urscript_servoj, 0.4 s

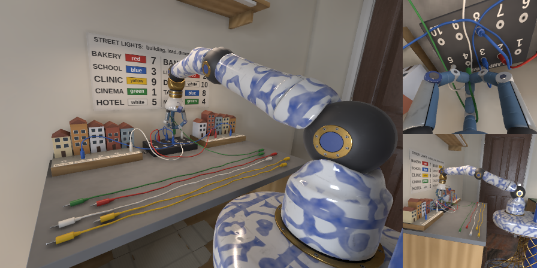R joints -2 63 -16 35 14 76 -53, 732 -32 84, 13 -1 -99, 69 72 8, 1, tips 0 -9 134, 6 4 134, -8 5 133. Torso joints 493. Base. Camera -44 341 279, 80 -55 -25, -56 -83 4
servoj([-0.0394, 1.0925, -0.2763, 0.6161, 0.2467, 1.3238, -0.9287])
rq_move(253)
set_thumb([0.000, -0.009, 0.134])
set_index([0.006, 0.004, 0.134])
set_middle([-0.008, 0.005, 0.133])
set_torso([0.493])
set_base([0.000, 0.000, 0.0000])

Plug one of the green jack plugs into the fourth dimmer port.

servoj([-0.0308, 1.1035, -0.2752, 0.5929, 0.2471, 1.3338, -0.9309])
rq_move(252)
set_thumb([0.000, 0.004, 0.124])
set_index([-0.011, -0.006, 0.119])
set_middle([0.009, -0.004, 0.119])
set_base([0.000, 0.000, -0.0003])
